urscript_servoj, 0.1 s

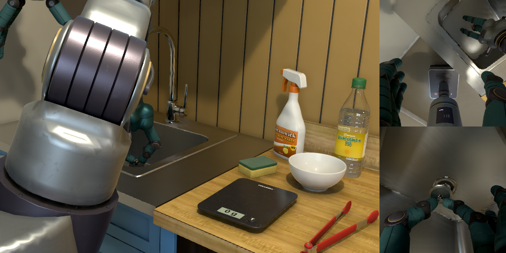R joints 0 62 -9 78 -34 24 -62, 902 -249 833, 31 -6 -95, 8 100 -3, 10, tips 0 -28 231, 37 132 228, 0 10 233, -37 132 228. L joints -28 39 -12 78 -12 70 113, 737 21 1216, 0 0 -100, 0 -100 0, 202, tips 0 120 232, 37 -117 234, 0 -117 234, -37 -117 234. Torso joints 161. Camera -642 -250 1437, 95 -12 -30, -11 -99 3
servoj([0.0012, 1.0816, -0.1629, 1.3569, -0.5999, 0.4114, -1.0854]) # right
rq_move(243) # right
set_thumb([0.000, -0.028, 0.231]) # right
set_index([0.037, 0.132, 0.228]) # right
set_middle([0.000, 0.010, 0.233]) # right
set_ring([-0.037, 0.132, 0.228]) # right
servoj([-0.4835, 0.6825, -0.2147, 1.3617, -0.2121, 1.2238, 1.9636]) # left
rq_move(0) # left
set_thumb([0.000, 0.120, 0.232]) # left
set_index([0.037, -0.117, 0.234]) # left
set_middle([0.000, -0.117, 0.234]) # left
set_ring([-0.037, -0.117, 0.234]) # left
set_torso([0.161])

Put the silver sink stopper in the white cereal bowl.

servoj([-0.0009, 1.0647, -0.1566, 1.3665, -0.5965, 0.4308, -1.0897]) # right
rq_move(255) # right
set_thumb([0.000, -0.006, 0.222]) # right
set_index([0.037, 0.124, 0.232]) # right
set_middle([0.000, -0.023, 0.214]) # right
set_ring([-0.037, 0.124, 0.232]) # right
servoj([-0.4839, 0.6830, -0.2148, 1.3615, -0.2125, 1.2226, 1.9639]) # left
